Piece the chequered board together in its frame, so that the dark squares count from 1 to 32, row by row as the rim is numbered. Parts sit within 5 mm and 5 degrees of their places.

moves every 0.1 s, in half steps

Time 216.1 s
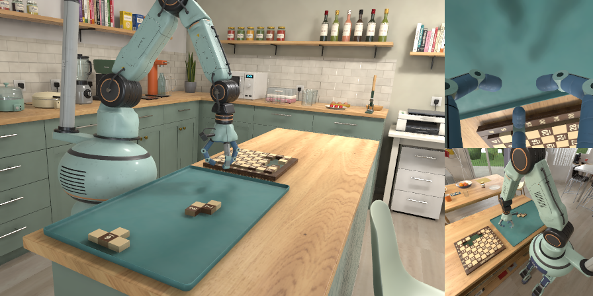C514 R503587525501600501475499597048t500468632i528516633m473516633e460451546

R435500387498522500500
R435502387498522500500
R433502387498524502500
R435502387498524502500
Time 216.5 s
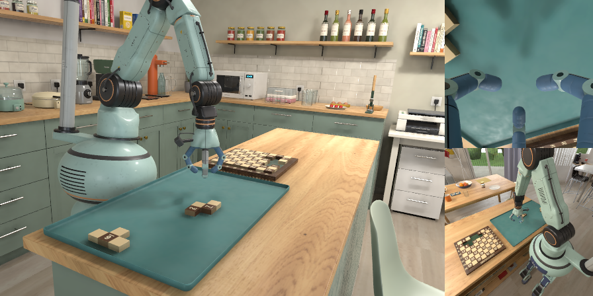C514 R487587497501600501495499600048t500468632i528516633m473516633e455451532

R435502385498524502500
R437502387498522502500
R435504387498522502500
R435504387498524502500
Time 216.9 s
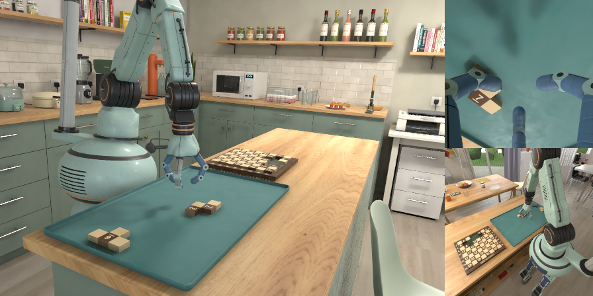C514 R473587473501600501512499599048t500468632i528516633m473516633e448454517

R437504387498524502500
R435506387498522502500
R435508387498522500500
R435508387498524500500
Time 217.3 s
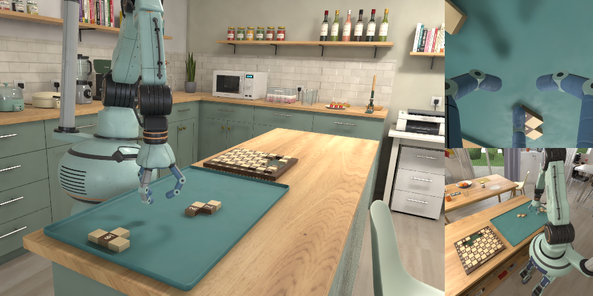C514 R459589448501600501529499596048t500468632i528516633m473516633e441460502

R439508391498524502500
R445508403498520502500
R452510416498516500500
R461510434498514500500
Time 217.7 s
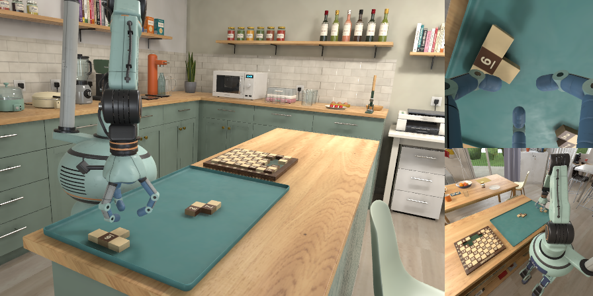C514 R447590427501600501544499590048t500468632i528516633m473516633e433468489

R472510451498510502500
R483510469498506502500
R491508484500504500500
R496504494500502500500
